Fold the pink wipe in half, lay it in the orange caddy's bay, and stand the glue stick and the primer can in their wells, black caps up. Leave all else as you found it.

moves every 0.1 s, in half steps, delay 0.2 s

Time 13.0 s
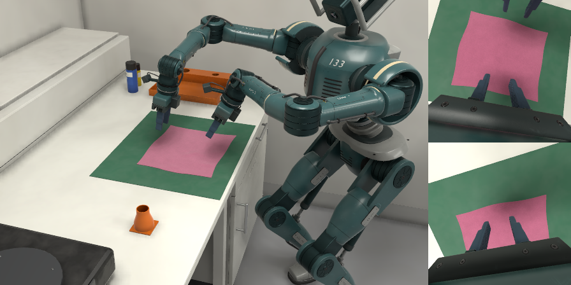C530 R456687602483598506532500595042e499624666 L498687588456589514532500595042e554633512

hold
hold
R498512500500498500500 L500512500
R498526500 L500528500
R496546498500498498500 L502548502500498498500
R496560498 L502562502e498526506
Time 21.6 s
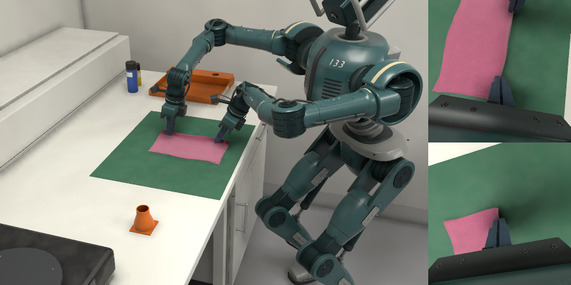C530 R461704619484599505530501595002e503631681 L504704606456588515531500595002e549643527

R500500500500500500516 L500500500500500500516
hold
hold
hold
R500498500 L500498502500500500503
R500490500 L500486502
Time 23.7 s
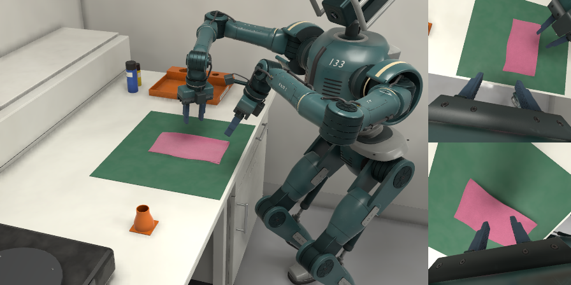C530 R488684603494600505595504531045e501622673 L515669556456588515531500595070e579626484

R562500455492566496500 L504502476
R558502459494560496500
R546504467494546498500
R528504480496530498500 L500500500
R514502490498516498500
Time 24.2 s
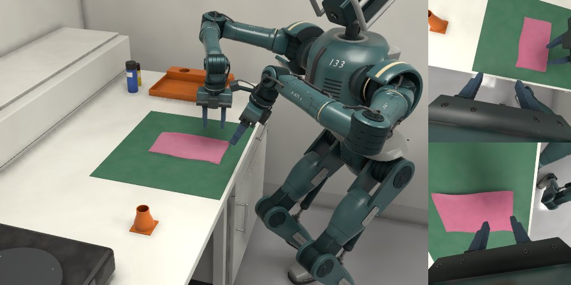C530 R504684591499600501597501476045e499621665 L516668549456589514531500595070e585627480

hold
hold
hold
R498514502500498502500
R498532500500498504500
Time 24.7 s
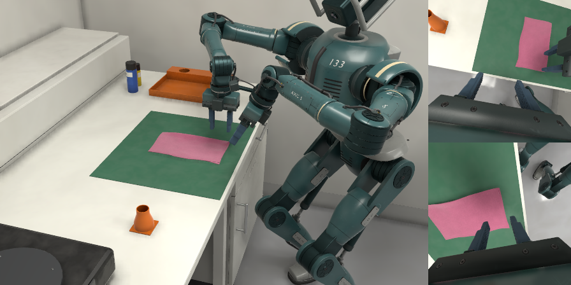C530 R505684590500600500595500470045e499621664 L516668549456589514530500595070e585627480

R498556500502496506500
R496568500502496508500
R498570502502498506500e496522486
R498558502500498504500e496522492
R498540500e498518492
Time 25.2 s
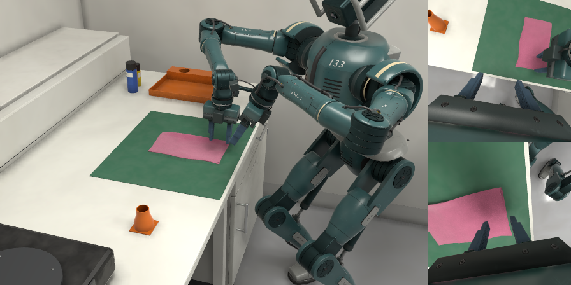C530 R505699590495600502596505472045e498627662 L516668549456589514530500595070e585627480

R500526500
R500514500
hold
hold
hold
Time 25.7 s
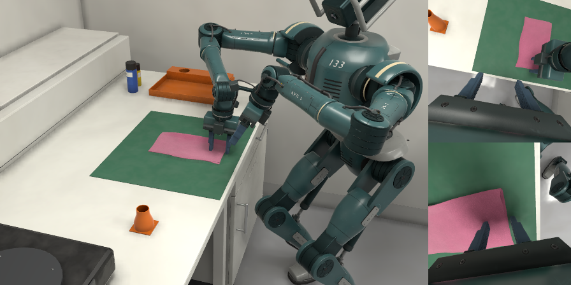C530 R504705590494600501596506473045e497629661 L516668549456589514530500595070e585627480

R500502500
R500504500
R500506500
R500506500
R500508500
hold
R498508500500500500492
R494506502
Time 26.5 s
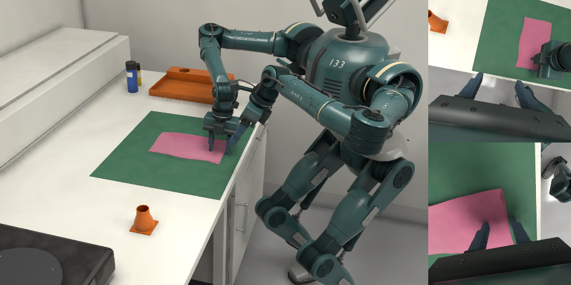C530 R504706590495600501596506473045e497630661 L517668549456589514531500595070e585627480

R486506504502500502485
R482506506
R484506506500502504490
R484504506
R486506504502500502490
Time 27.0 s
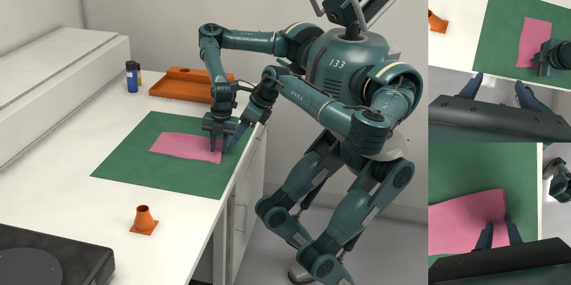C530 R503706591495600501596506473019e497630662 L517668549456589514530500595070e585627480

R486506504
R488506504500500500495
R486506504500500500495
R490506504
R492506504
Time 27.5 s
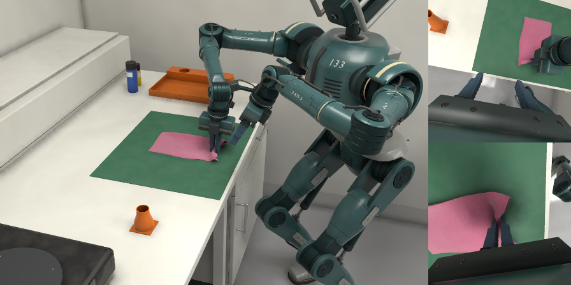C530 R500706592494600501596506473006e497630662 L517668549456589514530500595070e585627480

hold
hold
hold
R496490502
R490476504502502502500
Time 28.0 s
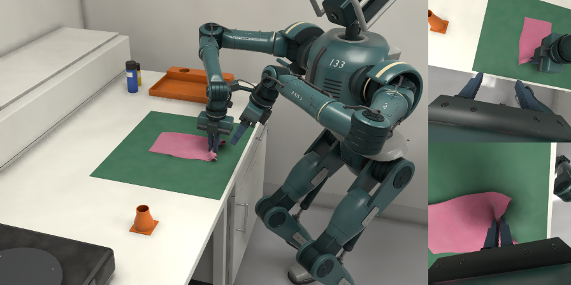C530 R499706592494600501596506473006e498630663 L517668549456589514530500595070e585627480

R486448506502504504500
R480422508502504506500
R474402512504504508500
R466396518506506508500
R456396526504506508500
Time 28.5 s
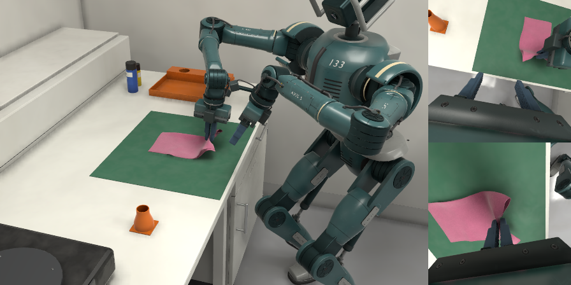C530 R494687594489599504595512470005e499623666 L516668549456589514531500595070e585627480

R448396535504506508500e518452528
R445404547506506510500
R441412557506506510500
R439422569504506510500
R437430577504504508500
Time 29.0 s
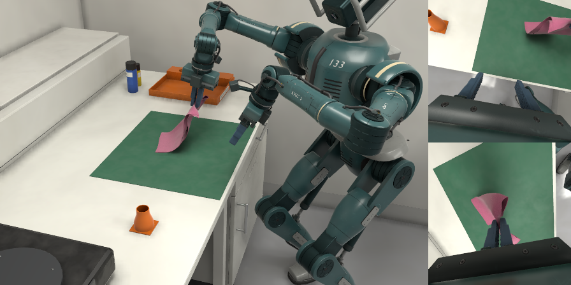C530 R481664604482598508592520466005e503612673 L516668549456589514531500595070e585627480

R439440587506504508500
R441448595506506510500
R447458601504506510500e531500556
R451466605504506510500
R453472609506506510500
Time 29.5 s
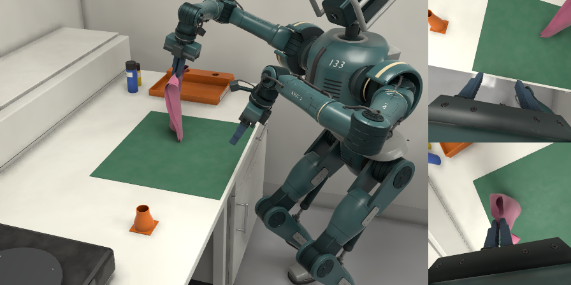C530 R465648628475596512589528463005e510611687 L516668549456589514531500595070e585627480

R455476612506506510500
R461482614504506510500
R465486616504506510500
R467488618506506510500
R469490618506506508500
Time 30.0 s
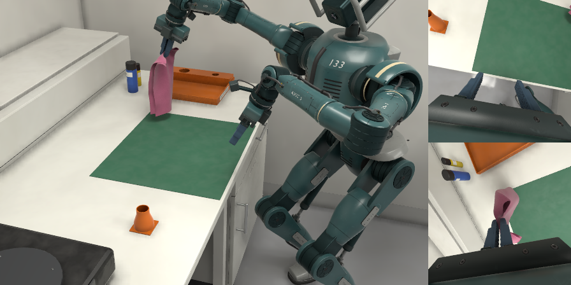C530 R453642661467593518583538459005e519617701 L516668549456589514531500595070e585627480

R473492618504506508500
R475496618504506510500
R479498616504506510500
R481498610504506510500
R483498600504504508500
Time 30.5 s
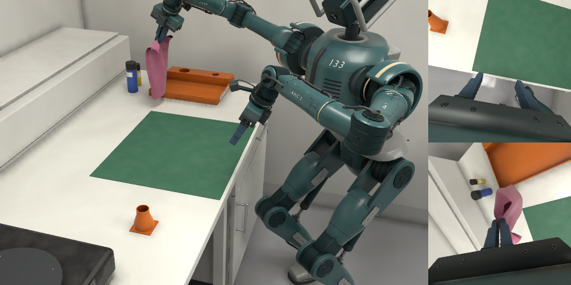C530 R446641693461589523578545457005e527624711 L516668549456589514531500595070e585627480

R487500592504504508500
R489502584504504506500
R491502580504504506500
R491502574504504506500
R491502570504504506500
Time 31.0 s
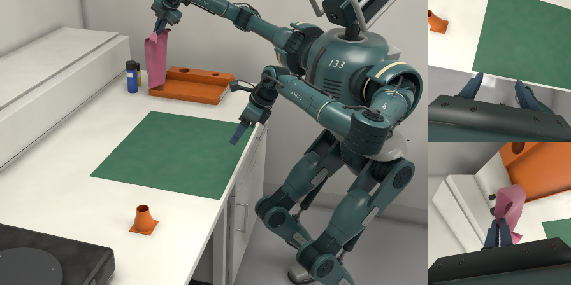C530 R443641714457586526574551456005e532628715 L516668549456589514530500595070e585627480

R493502554
R496500534502502504500
R498500516
hold
hold
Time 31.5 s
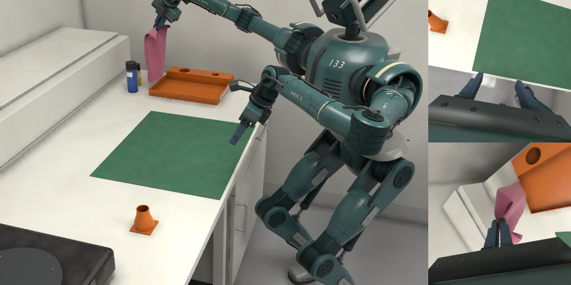C530 R442642727455584529571554455005e533630716 L516668549456589514530500595070e585627480

hold
hold
hold
hold
hold
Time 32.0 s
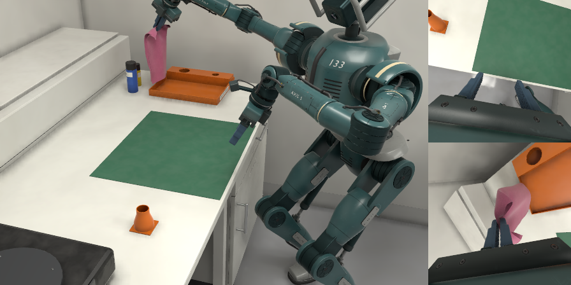C530 R442642727455584529571554455005e533630716 L516668549456589514530500595070e585627480

hold
hold
hold
hold
hold
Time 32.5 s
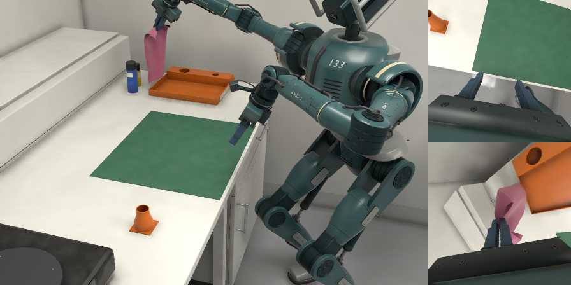C530 R442642727455584529571554455005e533630716 L516668549456589514530500595070e585627480

hold
hold
hold
hold
hold
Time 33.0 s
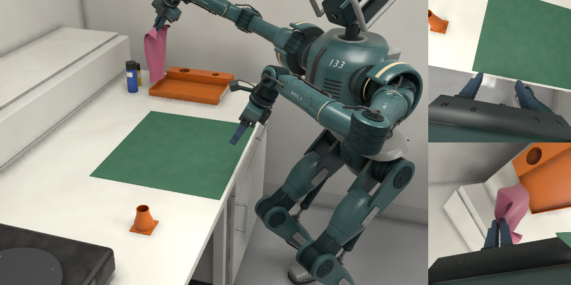C530 R442642727455584529571554455005e533630716 L516668549456589514530500595070e585627480

hold
hold
R504508498
R510522494498500500500
R520540490498498498500
R532552486496498496500
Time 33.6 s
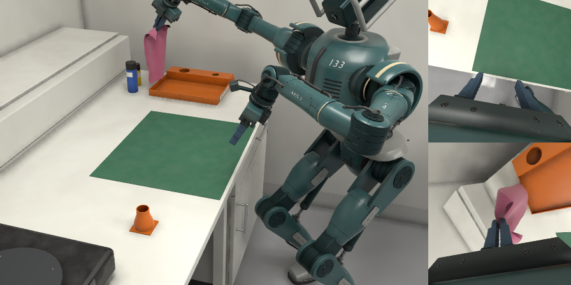C530 R442643726454584529571554455005e534631717 L516668549456589514530500595070e585627480

R548556483492496490500
R562558481490492484500
R570556477488490480500
R574556477488490478500
R574556477488490476500
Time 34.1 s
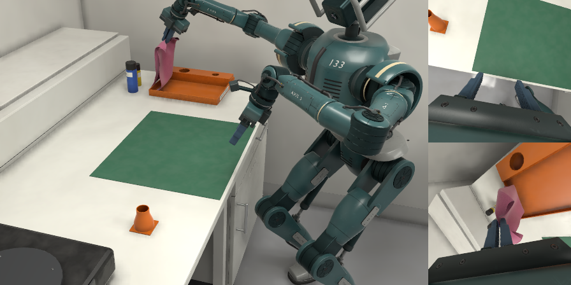C530 R454657722460589522577545456005e545638722 L516668549456589514531500595070e585627480

R572558477488490476500e538528510
R570560477488490478500e538530508
R568562479490490478500
R568564481492490478500
R564564481492490480500
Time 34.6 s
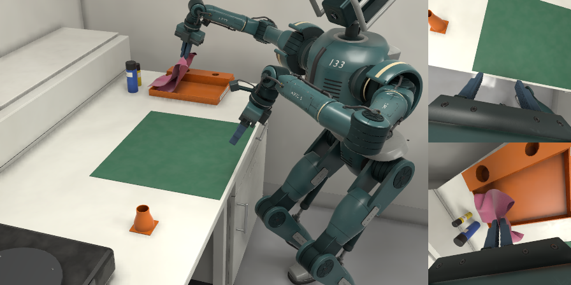C530 R475674715479597509589523461005e556645725 L516668549456589514531500595070e585627480

R558564481492492480500
R552560483492494482500e530518502
R548556485494494486500e526520500
R542552488496494490500
R536548488496496492500
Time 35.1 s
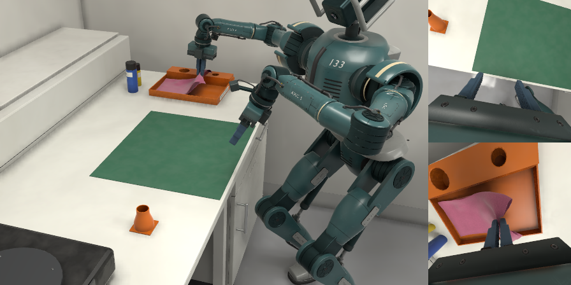C530 R489689711494600502594506466005e565650726 L516668549456589514530500595070e585627480

R530546490498498494500
R524538494498498496500
R518532494
R512522496e510508498
R508514498e506508498
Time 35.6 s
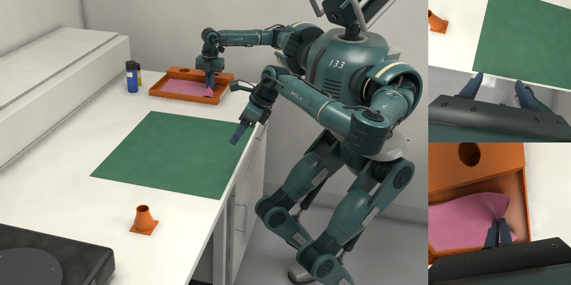C530 R497701709499600500595501469005e571651726 L516668549456589514530500595070e585627480

Re504502500
R502502500500500498500
hold
hold
R500500500500500500511
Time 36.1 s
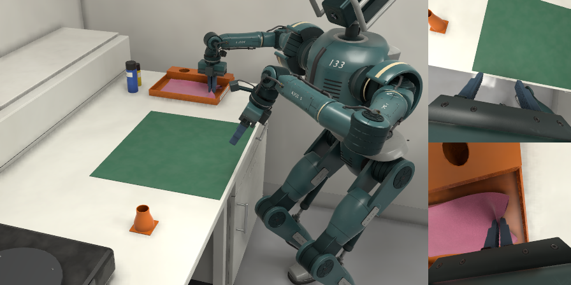C530 R499703708500600500595500469005e572651726 L516668549456589514530500595070e585627480

hold
hold
hold
R502498498
R506494498
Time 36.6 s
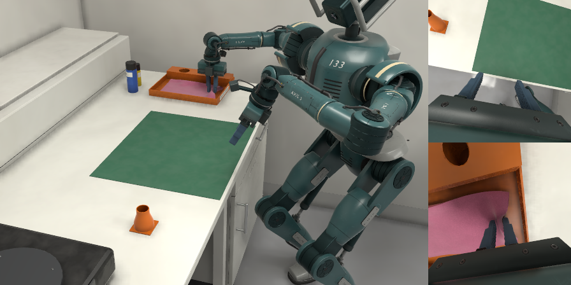C530 R499703708500600500595500469016e572651726 L516668549456589514530500595070e585627480

R510480496500500500504
R512464496502498500500e510504500
R500448500506494502516e496490502
R476436504512488502500e472468506
R448434509518480502518
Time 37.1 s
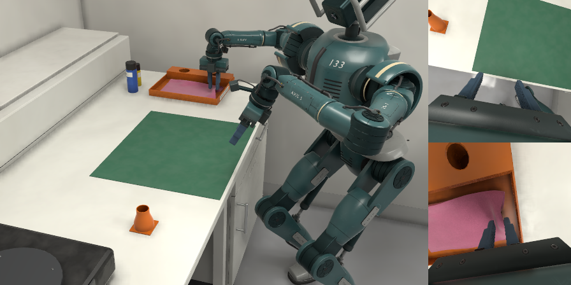C530 R500696708499600501596501470029e573651726 L516668549456589514530500595070e585627480

R422440513524472504500
R404446517528466506517
R396454519530466508500
R392462519532466508516
R388466519532464508500
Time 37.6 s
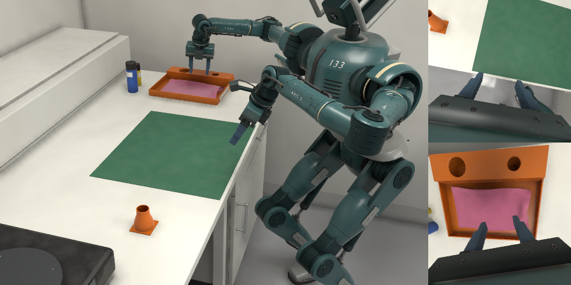C530 R480681711492597522600509497059e553640725 L516668549456589514530500595070e585627480

R384470521532464508510
R386474521532466508500
R384476519532464508500
R384480517532464508500
R382482517532464510500e442482459
